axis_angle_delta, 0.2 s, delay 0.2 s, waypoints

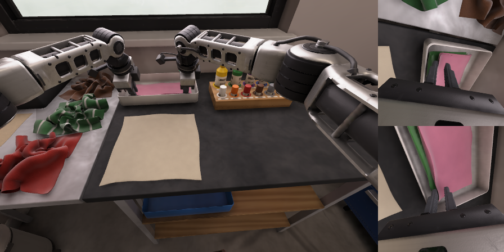R 646 -71 38, 34 1 -94, 94 -7 34, 17. L 660 127 38, 34 -4 -94, 94 -7 35, 17. Base. Head -8 45. Camera 121 -11 368, 70 -10 -71, -14 -99 0

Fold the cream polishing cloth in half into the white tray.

right position: 0.0 0.0 0.6; rotation: -0.05 -1.00 -0.05 0.5
left position: 0.0 0.0 0.6; rotation: -0.07 -1.00 -0.03 0.5
base: 0.0 0.0 0.0
